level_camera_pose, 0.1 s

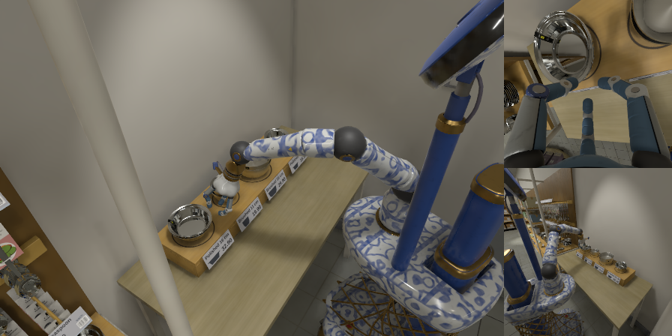R -172 907 872, -41 91 -3, 91 41 6, 36, tips 0 -25 147, 22 13 146, -23 13 146. Camera 1107, -4 65 76, 100 5 0
R457727468459591497591541506036t500500500i500500500m500500500

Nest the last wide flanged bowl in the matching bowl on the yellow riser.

R466721469453588497588547506036
